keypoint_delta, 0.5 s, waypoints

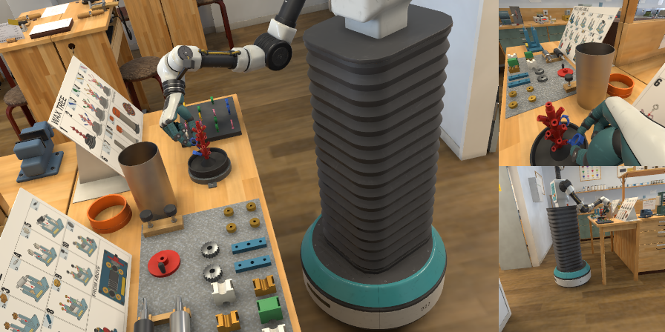R -281 710 1083, 46 82 -34, -61 0 -80, 7, tips 15 31 124, 15 63 125, 6 44 68, -10 41 61, -22 40 55. Base. Camera 1657, -10 60 79, 99 16 0

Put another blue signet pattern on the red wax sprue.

R503504498496500494505500506t500503499i500497499m500500500r500500500l500500500 B500500500
